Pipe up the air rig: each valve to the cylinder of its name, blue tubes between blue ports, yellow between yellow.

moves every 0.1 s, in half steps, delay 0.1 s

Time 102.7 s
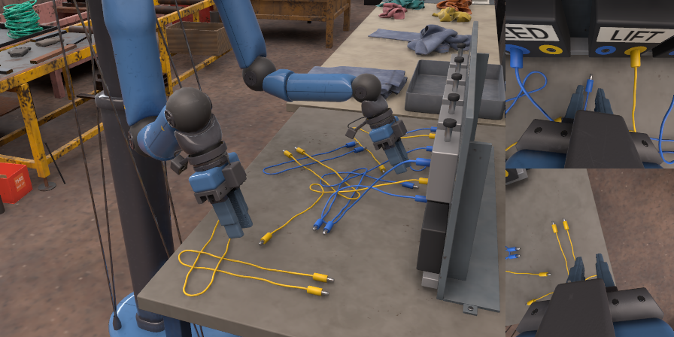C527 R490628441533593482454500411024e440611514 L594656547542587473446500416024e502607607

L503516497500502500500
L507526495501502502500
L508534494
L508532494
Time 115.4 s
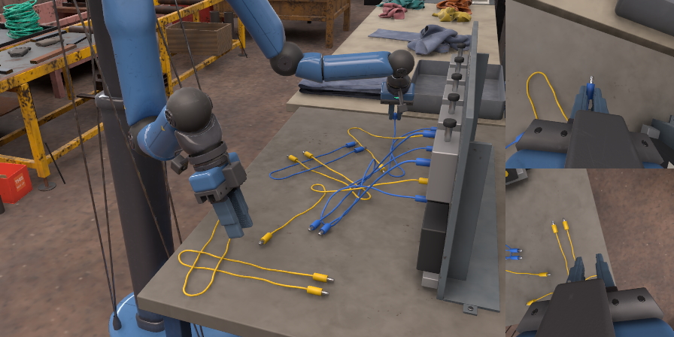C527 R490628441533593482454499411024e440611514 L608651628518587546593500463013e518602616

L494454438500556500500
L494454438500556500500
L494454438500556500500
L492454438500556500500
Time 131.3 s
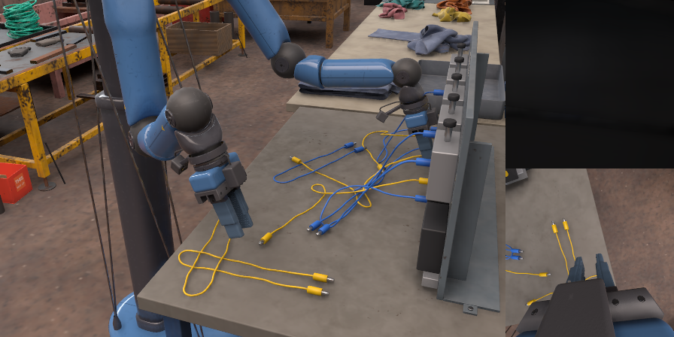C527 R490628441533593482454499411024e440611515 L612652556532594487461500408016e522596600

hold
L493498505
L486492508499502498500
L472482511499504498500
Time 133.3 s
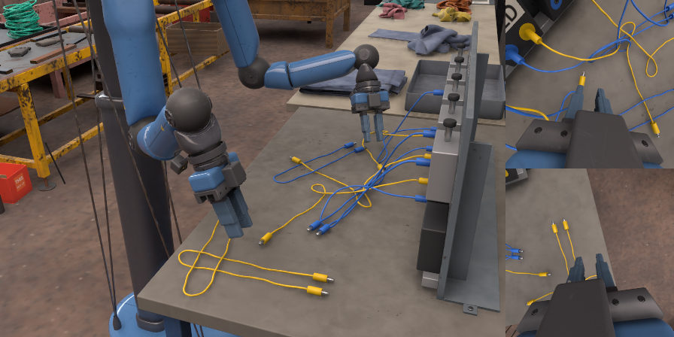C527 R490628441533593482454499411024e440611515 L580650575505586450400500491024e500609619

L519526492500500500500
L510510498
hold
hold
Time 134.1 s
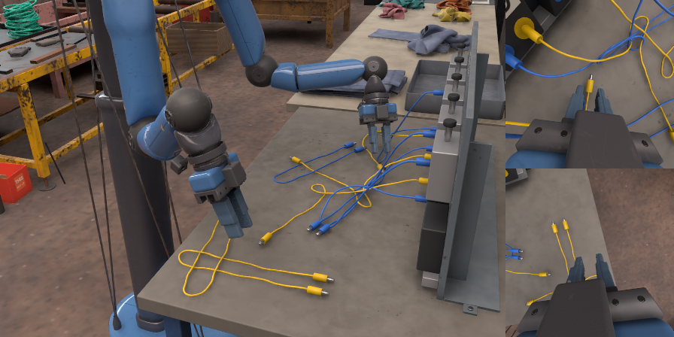C527 R490628441533593482454499411024e440611515 L585657573504586450400500492024e504608618

L497530477503500501500
L497532482503500501500
L500528489
L500522500
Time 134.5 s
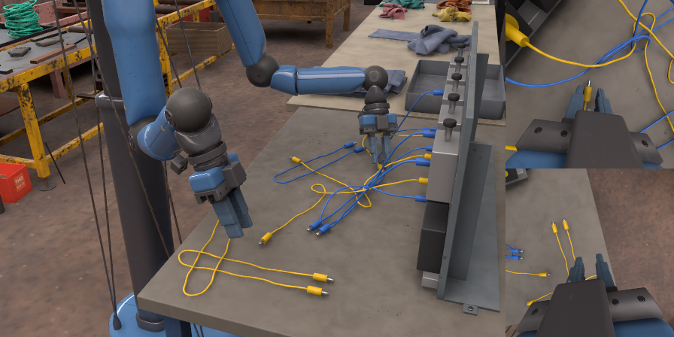C527 R490628441533593482454499411024e440611515 L584663568503587452400500493024e505607617

L499514509
L498506512
L499500509500500500476
L500500504
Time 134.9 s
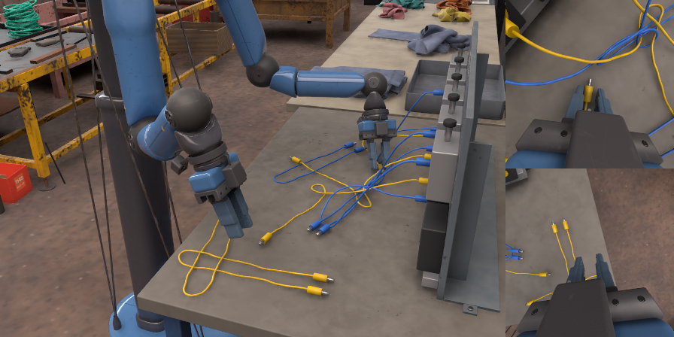C527 R490628441533593482454499411024e440611515 L584667569504587451400500493024e505607617

hold
hold
hold
hold
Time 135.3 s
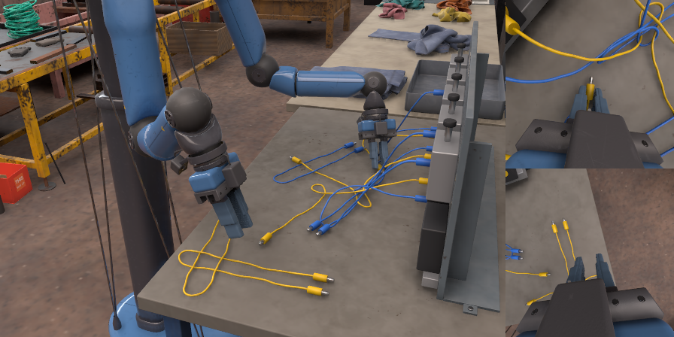C527 R490628441533593482454499411024e440611515 L584667570503587452400500493014e505607617

L499498503
L499492503
L498482505
L493464509500492500500
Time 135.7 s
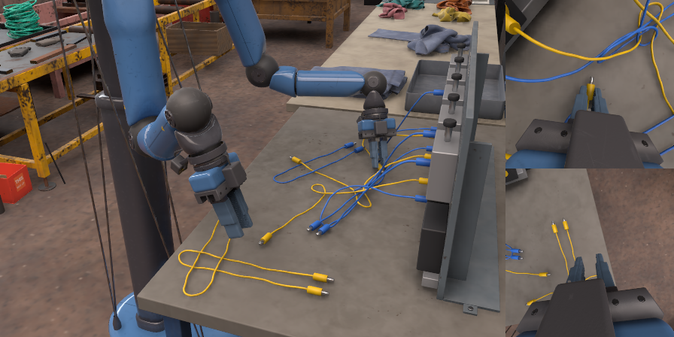C527 R490628441533593482454499411024e440611515 L584666570503587452400500493013e504607617

L486446514500484500500
L478432515500472500500
L477422512500458500500
L493418499500448500500
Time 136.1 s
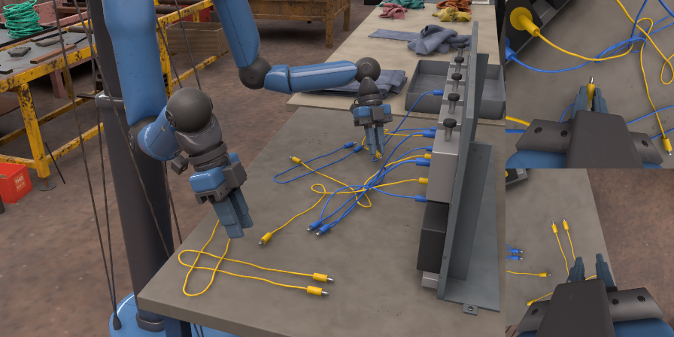C527 R490628441533593482454499411024e440611515 L581655573510587453402500480013e498609619

L515416485498444501500
L536416472498444501500
L552416464499444498500
L556416462499442498500
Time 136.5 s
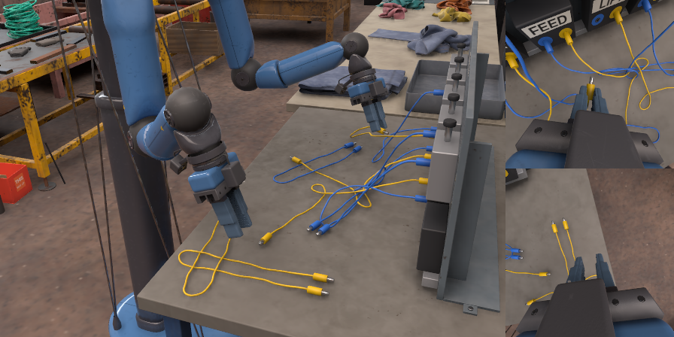C527 R490628441533593482454499411024e440611515 L585634570531587462422500437013e498609616

L554416463498444501500
L553426465498452501500
L550438469499460498500
L546460475499472498500
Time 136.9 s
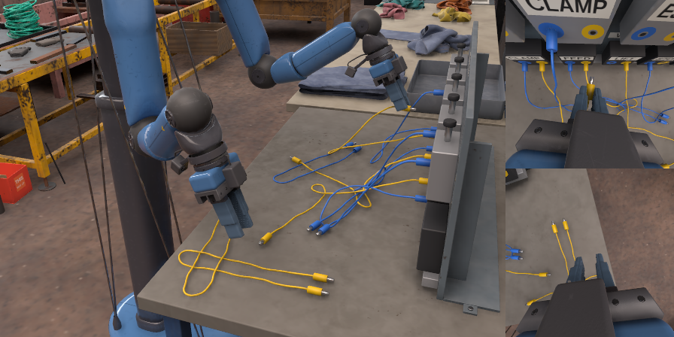C527 R490628441533593482454499411024e440611515 L596618562542587475449500414013e508605608

L542478481500486500500
L531492487500494500500
L519498492
L507498497
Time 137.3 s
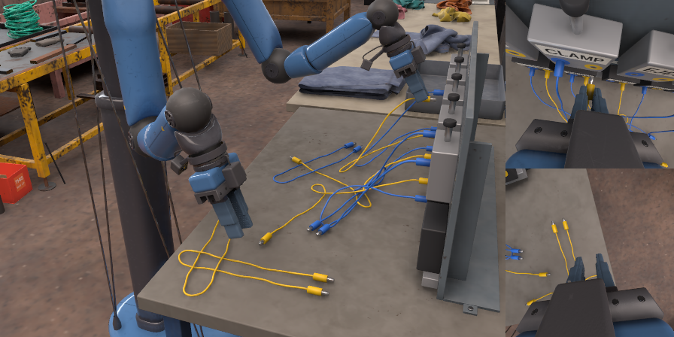C527 R490628441533593482454499411024e440611515 L605612558546587481462500407013e516600602

L502498499
hold
hold
L506500498501500502500
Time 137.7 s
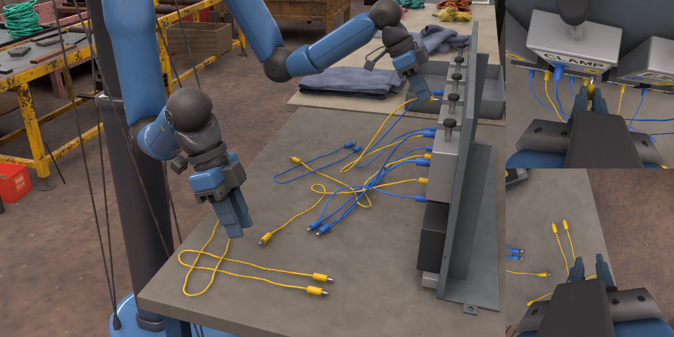C527 R490628441533593482454499411024e440611515 L606612557546587481462500407013e517599602

L509498496
L511498495501500502500
L511500495
L511498495
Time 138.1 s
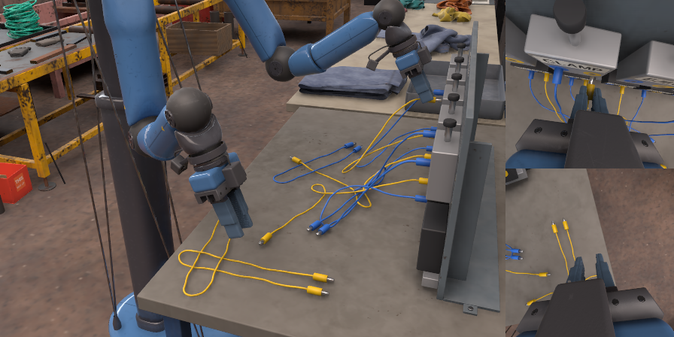C527 R490628441533593482454499411024e440611515 L608612556545587482462500407013e519598601

L511498495
L513498495
L515498494
L520500492
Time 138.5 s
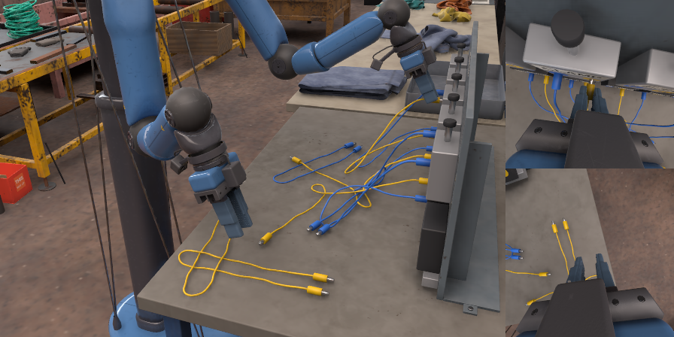C527 R490628441533593482454499411024e440611515 L610612556545588482462500407013e521597600

L522500491
L526500489
L526500489
L528500489
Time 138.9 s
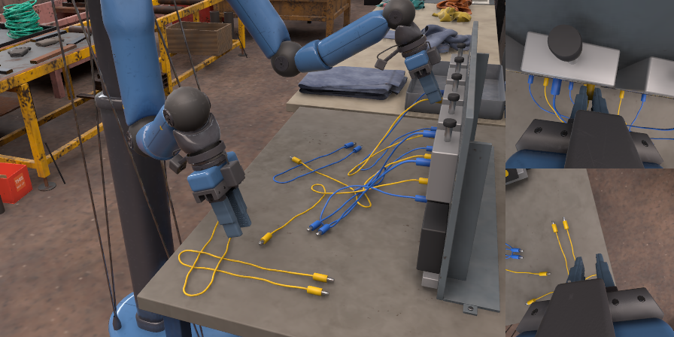C527 R490628441533593482454499411024e440611515 L612612555543588482462500407013e523595599

L526498489
L519498492
L509498496
L504498498
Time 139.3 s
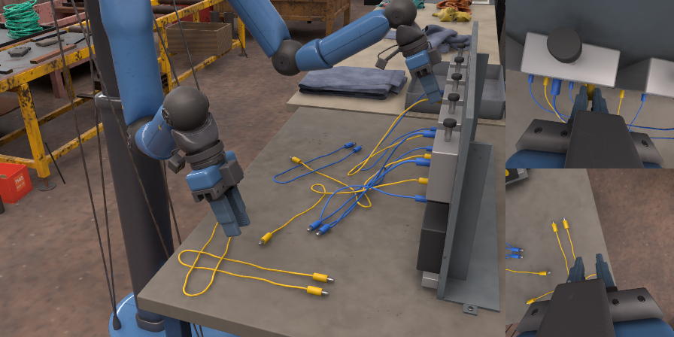C527 R490628441533593482454499411024e440611515 L612612555543589483462500407013e523595599

L498498501
L497498499
hold
hold
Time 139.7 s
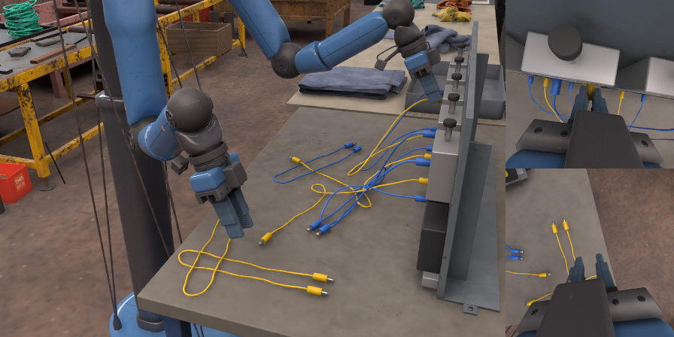C527 R491628441533593482454499411024e440611514 L612612555545588482462500407013e522596599

L497498499500500500511
hold
hold
hold
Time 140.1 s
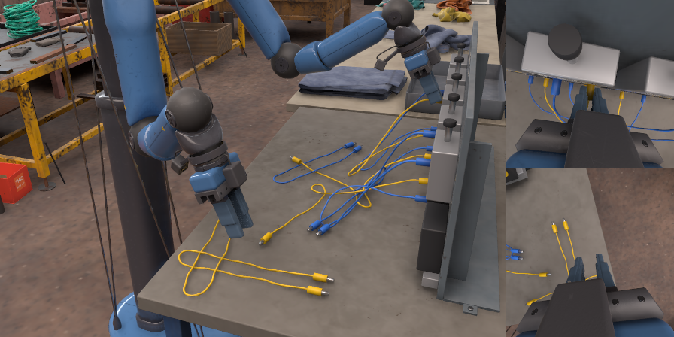C527 R491628441533593482454499411024e440611515 L612612555545588482463500407013e522596599

hold
hold
hold
L495498504
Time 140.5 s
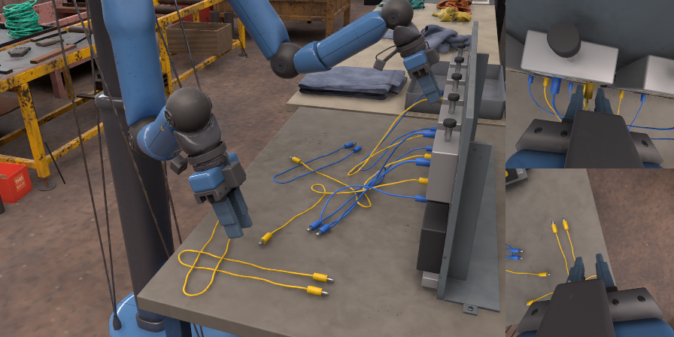C527 R490628441533593482454499411024e440611515 L611612555545588482462500407024e522596599

L486494508
L470490517500498500500
L458488524499494498500
L447500535499488498500
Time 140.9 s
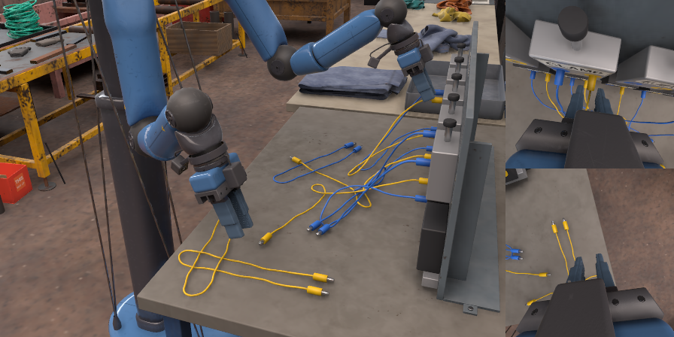C527 R491628441533593482454499411024e440611515 L607610557545587483464500407024e520598601

L442516548500480500500
L441534557500472500500
L444546560500466500500
L448554562500464500500
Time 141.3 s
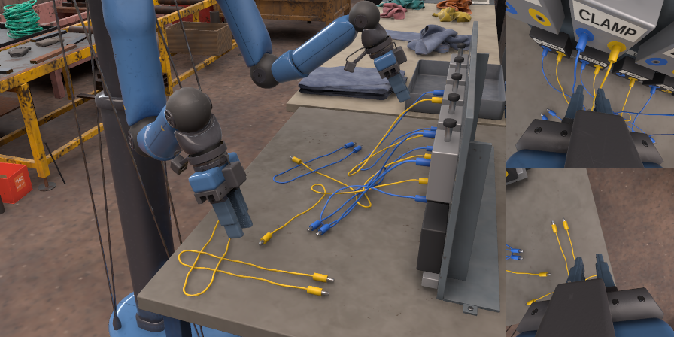C527 R490628441533593482454499411024e440611514 L594616568548587490481500402024e508605607

L450560562500464500500
L451564561500462500500
L453566560502462499500
L453566560502464499500
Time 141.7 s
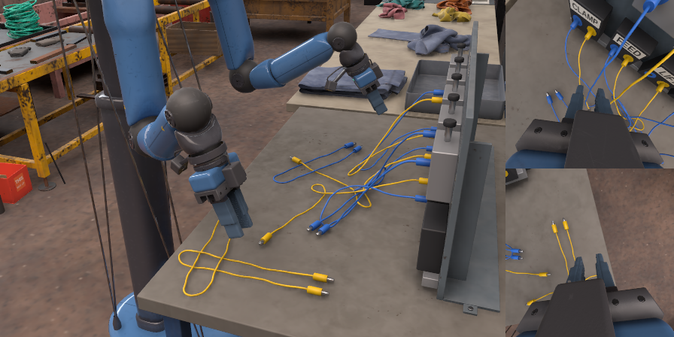C527 R490628441533593482454499411024e440611514 L583629582549587504510500400024e492610615

L453566560500464500500
L457566559500464500500
L461566553500466500500
L477562538500474500500
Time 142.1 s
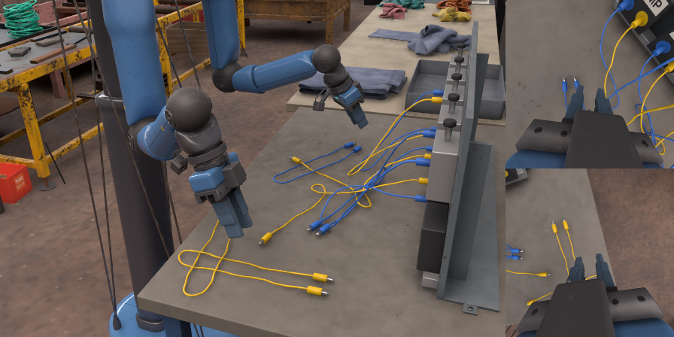C527 R490628441533593482454499411024e440611514 L572646597546587519539500408024e477612624

L492556523502482499500
L504542509502490499500
L511526500500496500500
L507510497
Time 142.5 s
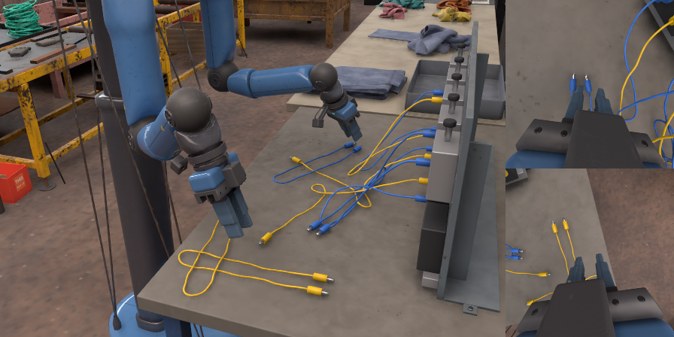C527 R490628441533593482454499411024e440611515 L572655600544586524548500412024e476612624

hold
L500500500
hold
L500500500500498500500
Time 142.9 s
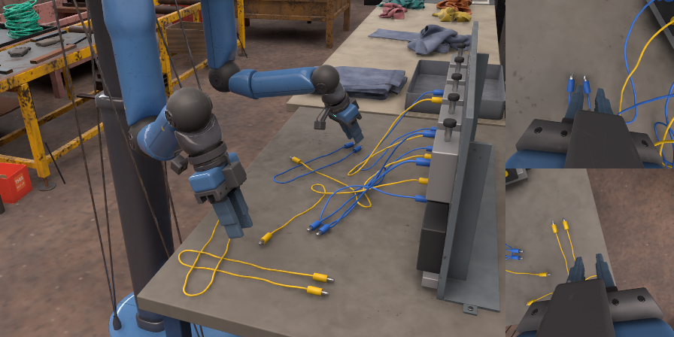C527 R490628441533593482454499411024e440611515 L572656599544586524548500412024e477612624

L500502500500492500500
L501506502499484503500
L501512502499470503500
L502518504498460501500
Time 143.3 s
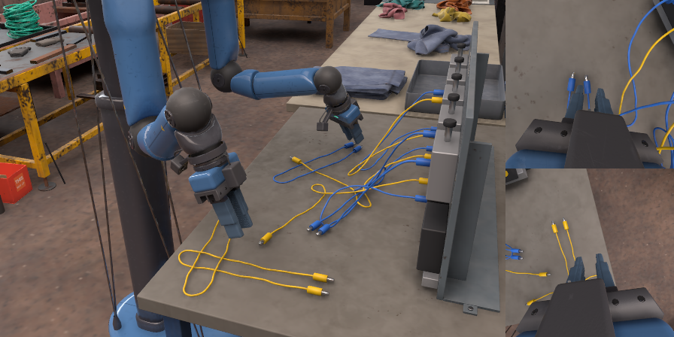C527 R490628441533593482454499411024e440611515 L572657600541587528556500417024e478612623

L502522504498466501500
L502526506499476503500
L502526506
L504524505500498500500
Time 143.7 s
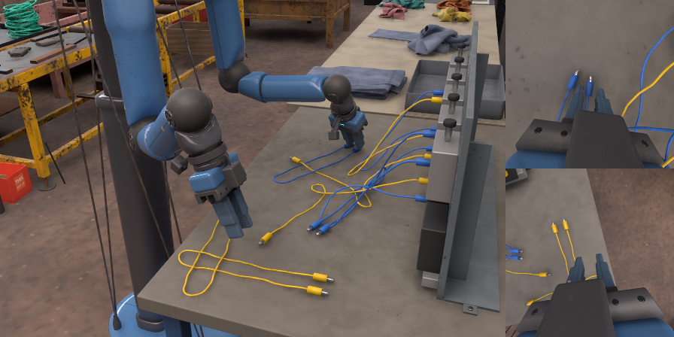C527 R490628441533593482454499411024e440611515 L573663601533588535573500432024e484612620

L504520505
L502512504500500500476
hold
hold
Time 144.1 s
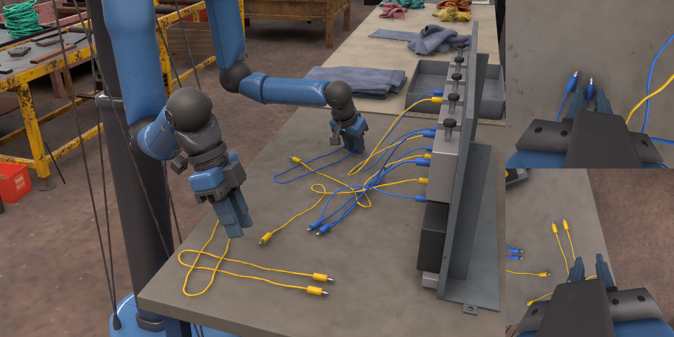C527 R490628441533593482454499411024e440611515 L574666601533588536574500432024e485612619

hold
hold
L500500500
L500498500
L499492498
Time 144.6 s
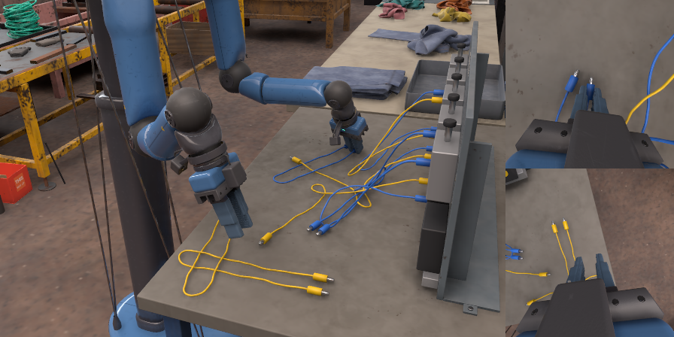C527 R490628441533593482454499411024e440611515 L574666601533588536574500432013e485612619

L497482497
L490466496
L482452492500504500500
L477446481500512500500
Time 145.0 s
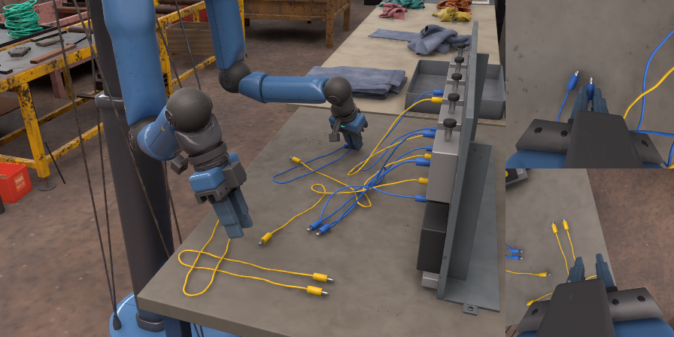C527 R490628441533593482454499411024e440611515 L573662601533588535573500432013e484612620

L479446463500522500500
L484452440502536499500
L490460418502548499500
L494464407500554500500
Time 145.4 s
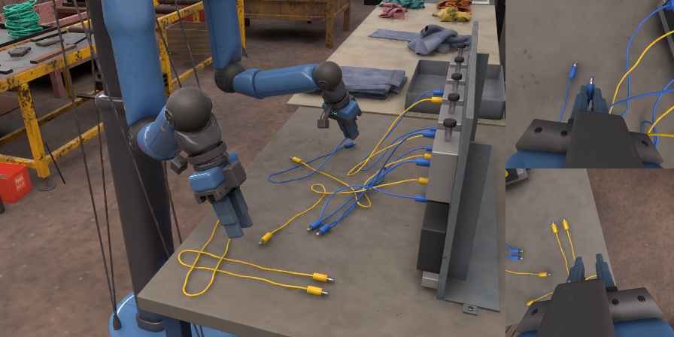C527 R490628441533593482454499411024e440611515 L568650590540587528556500417013e481612620

L497466402500556500500
L496466400499556498500
L497468402497554499500
L501478407498556501500
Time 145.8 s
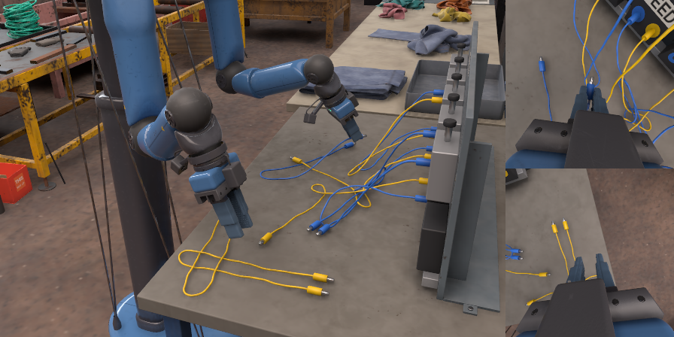C527 R490628441533593482454499411024e440611515 L567643571548587511522501402013e483612618

L509492416500554500500
L524516432499550498500
L542536448497546499500
L556542462498534501500
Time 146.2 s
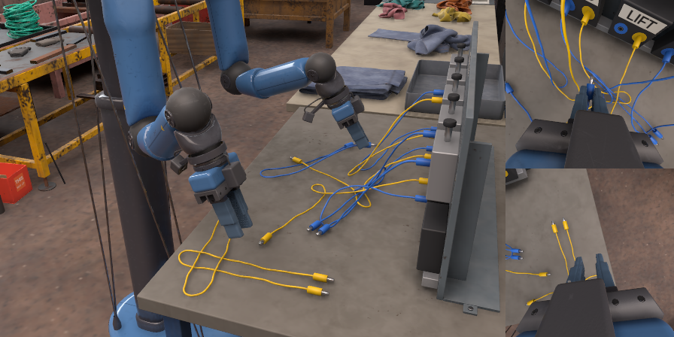C527 R490628441533593482454499411024e440611515 L569641552549587491481501402013e487611613

L567538468500522500500
L574528470500512500500
L577518471
L571512473
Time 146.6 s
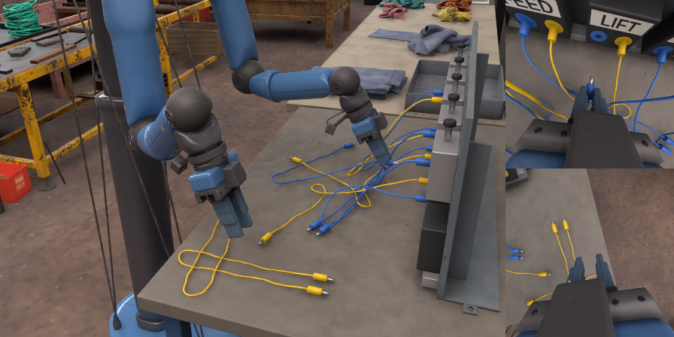C527 R490628441533593482454499411024e440611515 L583650544546587481462500408013e496608607

L563508479
L544504486
L527502491
L512500497
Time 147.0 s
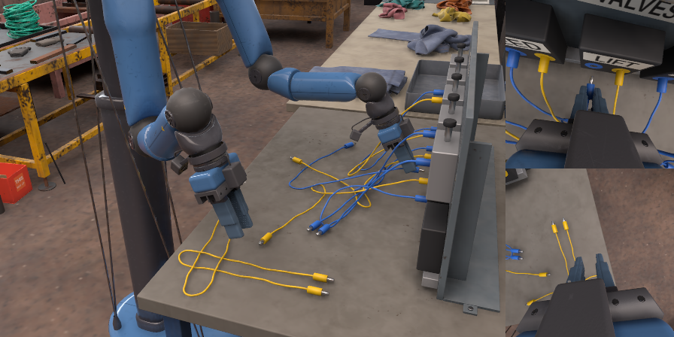C527 R490628441533593482454499411024e440611515 L597652538546587481462500408013e507603599

hold
hold
hold
L505500496500502500500
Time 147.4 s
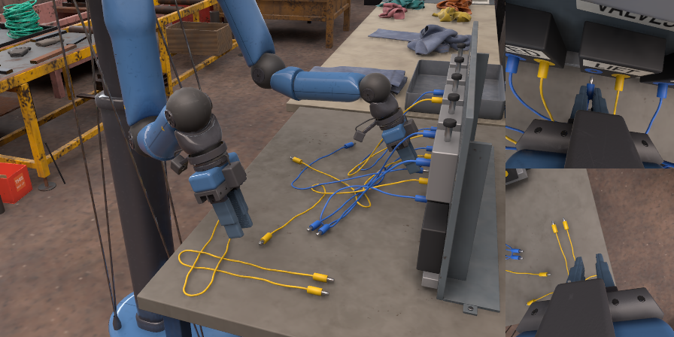C527 R490628441533593482454499411024e440611515 L598652538546587481462500407013e508602599

L508500494501504502500
L510498494501504502500
L511500495
L511498495
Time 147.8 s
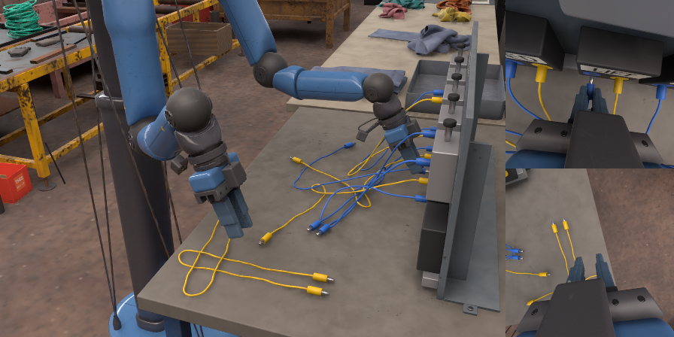C527 R490628441533593482454499411024e440611515 L600652537545587481460500408013e510601598

L511498495
L512498493
L516498491
L520498490
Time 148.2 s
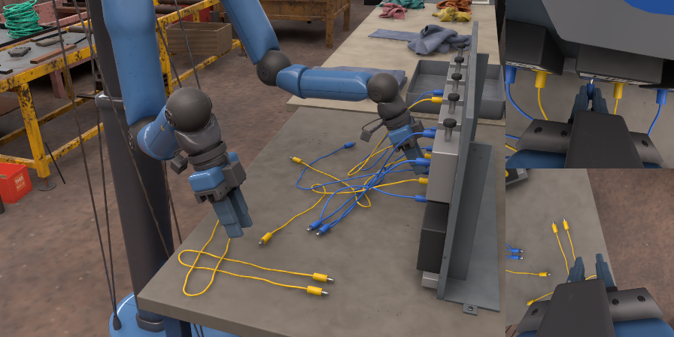C527 R490628441533593482454499411024e440611515 L602652536545587481460500408013e513600596

L521498489
L525498488
L527498487
hold
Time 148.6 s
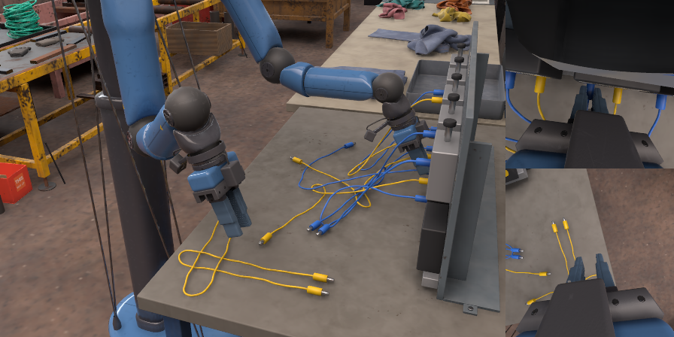C527 R490628441533593482454499411024e440611515 L604652536543588482461500408013e515598594

hold
L518498491
L510498494
L505498496
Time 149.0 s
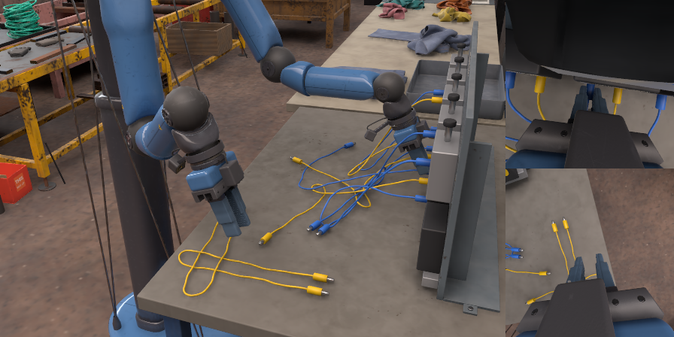C527 R490628441533593482454499411024e440611515 L604652536543589482461500408013e516597594

L499498498
L499498498
hold
hold
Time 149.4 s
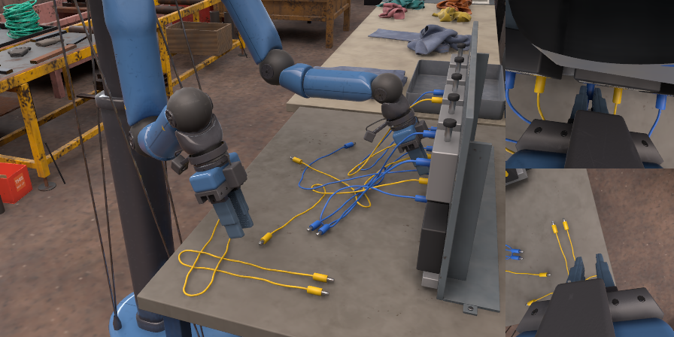C527 R491628441533593482454499411024e440611514 L604652536544588481461500408013e514599595

L499498498499502498511
hold
hold
hold
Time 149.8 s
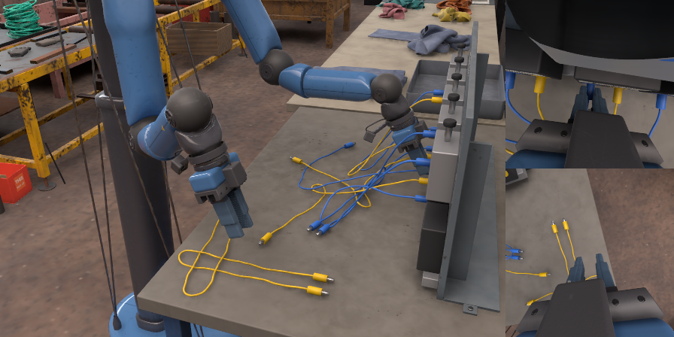C527 R490628441533593482454499411024e440611514 L604652536545587481460500408013e514599595

hold
hold
R504502505500504500500 L494498502
R510506513502512499500 L489494505
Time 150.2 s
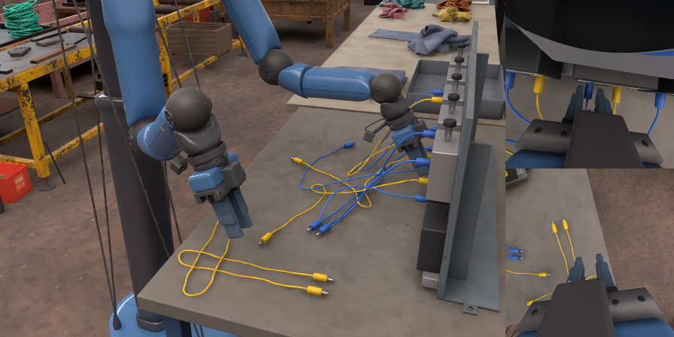C527 R490628441533593482454499411024e440611515 L603652535545587480460500408024e514599595

R520512527502522499500 L477486512
R531520544503536501500 L462472518
R541528557503546501500 L450456520501498502500
R544532564504554500500 L443440524
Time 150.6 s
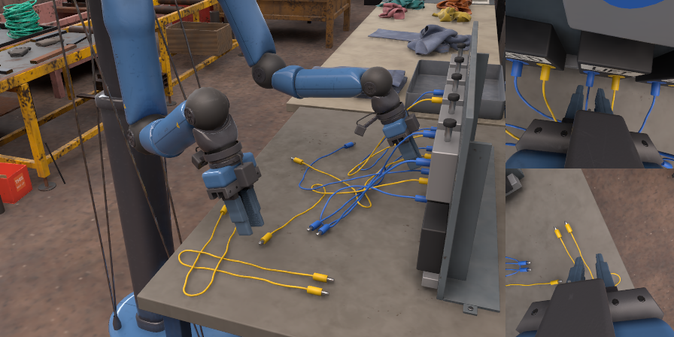C527 R496632448528593477435501424024e439612519 L597647538545587481460500408024e509602598

R547532567504558500500 L442434532501498502500
R550534568504558500500 L448438543502496504500
R550534568506558498500 L460450560
R550534568506558498500 L474468580502498504500
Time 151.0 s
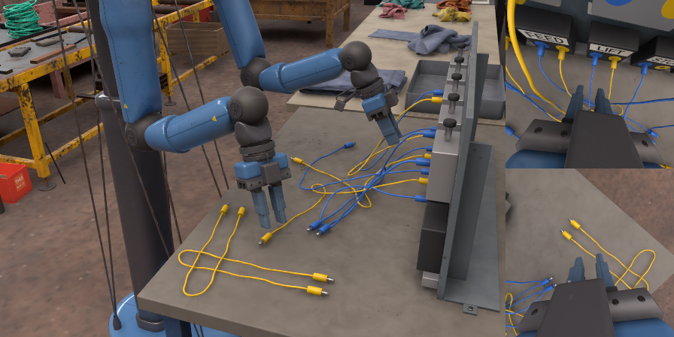C527 R507639463516594470409502458024e436612524 L585633546544588482462500408024e501606604

R549534571506558498500 L484484597502496506500
R549532571506558498500 L490494608
R549530571506558498500 L491498610502498504500
R547530572504558498500 L491498610502496504500
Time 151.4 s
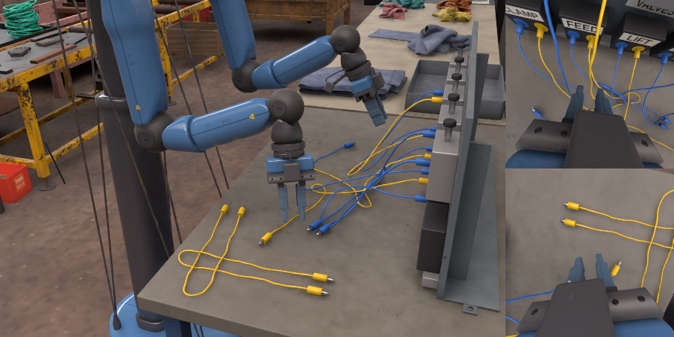C527 R518647479503595469400504502024e442612522 L581630568542589483463500407024e494610613

R543528569504558498500 L491498610502496504500
R543524567504558500500 L493498609503498503500
R540520566503556503500 L491498610503496503500
R536516561503552503500 L491498610502496504500
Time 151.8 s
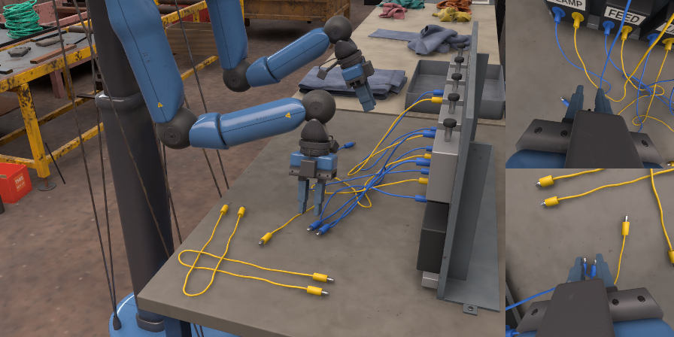C527 R528653495489596473411503545024e454610521 L579629593540590485465500406024e487611621

R528512547503540501500 L493498609502496504500
R517508532503528501500 L493498609
R509504518503516501500 L490496608503498503500
L490496608503496503500
